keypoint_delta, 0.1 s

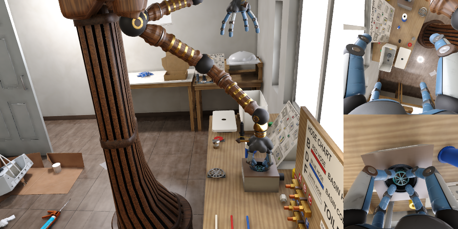R 384 844 1226, 0 100 -1, 88 0 48, 48, tips 0 -34 177, 33 0 176, 0 33 176, -32 0 177. L 378 198 1657, 2 100 -2, -60 0 -80, 195, tips 0 110 179, 110 0 179, 0 -110 179, -110 0 179. Base. Camera 952, -4 38 92, 99 10 0

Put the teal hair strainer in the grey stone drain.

R500500500492500496507500503t500496502i505500502m500505502r495500502 L500500500500500500500500500 B500500500
